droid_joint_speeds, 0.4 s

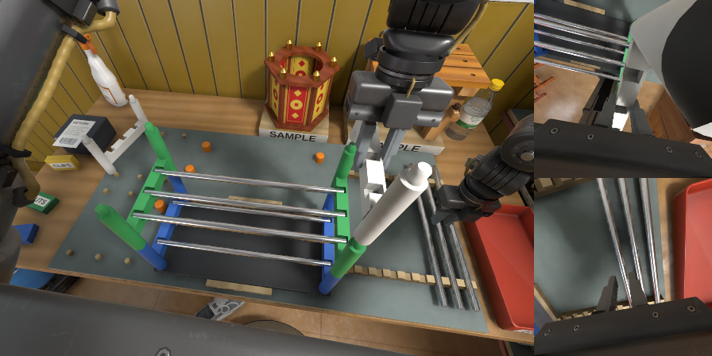R joints 95 49 -125 101 -59 -2 -40, 483 -389 116, 0 0 -100, 1 -100 0, 20. L joints 128 -15 -106 84 -62 53 16, 393 -109 415, -23 0 -97, 1 -100 -1, 24. Torso joints 850. Base. Head 9 54. Camera 122 10 716, 58 9 -81, 15 -99 0

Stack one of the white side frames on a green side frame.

[0.00, 0.00, 0.00, -0.01, 0.00, 0.00, 0.00, 0.82, -0.01, 0.01, 0.01, 0.01, 0.01, -0.02, 0.00, 1.00, 0.000, 0.000, 0.000, 0.000, 0.00, 0.00]
